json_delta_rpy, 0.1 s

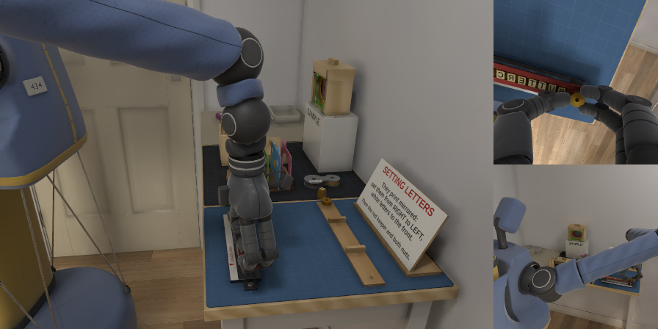R 758 -459 43, 2 -1 -100, 41 -91 2, 13, tips 0 -19 158, 15 16 160, -15 16 160. Base. Camera 792 -1012 481, -6 91 -41, 100 7 0

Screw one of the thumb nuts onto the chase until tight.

{"arm": {"position": {"x": 0.0, "y": 0.0, "z": -1.5}, "grip": 0.00}}
